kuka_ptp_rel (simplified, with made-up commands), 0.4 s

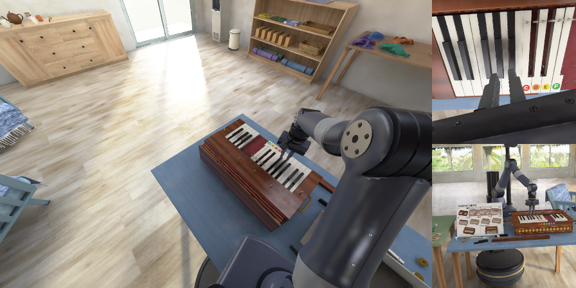R joints -23 41 79 0 60 22, 512 196 188, 0 0 -100, -3 100 0, 17. Torso joints 495. Base. Camera 2 201 775, 50 38 -78, 61 -79 0

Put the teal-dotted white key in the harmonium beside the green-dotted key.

PTP_REL {A1 11.58, A2 -4.30, A3 7.68, A4 0.44, A5 -3.38, A6 -23.23}
